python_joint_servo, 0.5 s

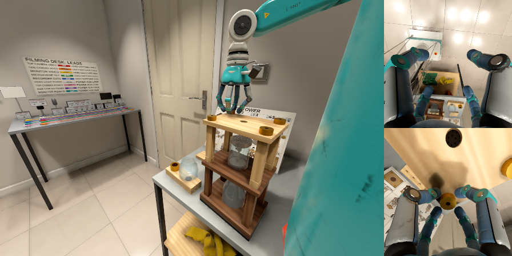R joints 26 116 -33 124 -72 70 -161, 304 -471 321, 1 1 -100, 99 12 1, 34, tips 0 -23 123, 23 0 123, 0 24 124, -24 0 124. L joints 69 85 -32 128 -63 109 117, 307 320 453, 1 0 -100, 63 77 0, 77, tips 0 45 123, 45 0 123, 0 -46 123, -46 0 123. Torso joints 511. Base. Head -50 20. Camera 136 -71 406, 61 -72 -34, -77 -64 0
right.servo_j([0.446, 2.022, -0.575, 2.167, -1.257, 1.229, -2.816])
right.gripper.move(0.034)
right.move_thumb(0.000, -0.023, 0.123)
right.move_index(0.023, 0.000, 0.123)
right.move_middle(0.000, 0.024, 0.124)
right.move_ring(-0.024, 0.000, 0.124)
left.servo_j([1.206, 1.476, -0.551, 2.239, -1.096, 1.903, 2.048])
left.gripper.move(0.077)
left.move_thumb(0.000, 0.045, 0.123)
left.move_index(0.045, 0.000, 0.123)
left.move_middle(0.000, -0.046, 0.123)
left.move_ring(-0.046, 0.000, 0.123)
torso.move(0.511)
base.move(0.000, 0.000, 0.000)
head.move(-0.871, 0.348)

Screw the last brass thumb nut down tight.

right.servo_j([0.445, 2.025, -0.577, 2.166, -1.256, 1.227, -2.817])
right.gripper.move(0.022)
right.move_thumb(0.000, -0.015, 0.123)
right.move_index(0.015, 0.000, 0.123)
right.move_middle(0.000, 0.020, 0.123)
right.move_ring(-0.020, 0.000, 0.123)
left.gripper.move(0.078)
